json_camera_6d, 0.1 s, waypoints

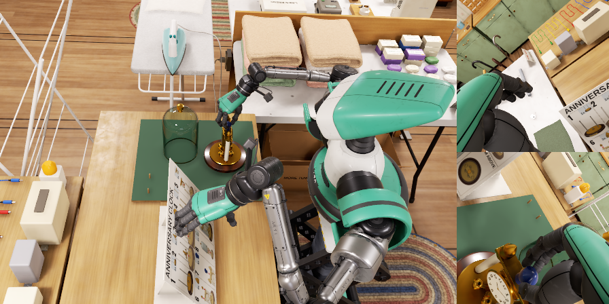R 1 -105 1649, -11 64 76, -83 36 -42, 18, tips 15 29 124, 24 61 125, 6 62 125, -10 43 56, -22 42 51. L -48 158 1001, -8 67 73, 100 2 9, 96, tips 15 12 123, 21 -106 124, 4 -106 125, -13 -107 122, -28 -104 102. Base. Camera 1336, 7 -68 -73
{"right": {"position": [0.001, -0.105, 1.649], "rotation": [0.544, 0.678, -0.494, -0.832, 0.360, -0.421], "gripper": 0.018, "thumb": [0.015, 0.029, 0.124], "index": [0.024, 0.061, 0.125], "middle": [0.006, 0.062, 0.125], "ring": [-0.010, 0.043, 0.056], "little": [-0.022, 0.042, 0.051]}, "left": {"position": [-0.048, 0.158, 1.001], "rotation": [-0.042, -0.739, 0.673, 0.996, 0.021, 0.085], "gripper": 0.096, "thumb": [0.015, 0.012, 0.123], "index": [0.021, -0.106, 0.124], "middle": [0.004, -0.106, 0.125], "ring": [-0.013, -0.107, 0.122], "little": [-0.028, -0.104, 0.102]}, "base": [0.000, 0.000, 0.000]}

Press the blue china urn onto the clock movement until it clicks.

{"right": {"position": [0.000, -0.107, 1.648], "rotation": [0.537, 0.676, -0.506, -0.838, 0.356, -0.414], "gripper": 0.004, "thumb": [0.015, 0.036, 0.123], "index": [0.023, 0.058, 0.124], "middle": [0.006, 0.057, 0.124], "ring": [-0.011, 0.043, 0.055], "little": [-0.021, 0.041, 0.051]}, "left": {"position": [-0.049, 0.158, 1.001], "rotation": [-0.043, -0.737, 0.675, 0.996, 0.018, 0.083], "gripper": 0.096, "thumb": [0.015, 0.012, 0.123], "index": [0.021, -0.106, 0.124], "middle": [0.004, -0.106, 0.125], "ring": [-0.013, -0.107, 0.122], "little": [-0.028, -0.104, 0.102]}, "base": [0.000, 0.000, 0.000]}
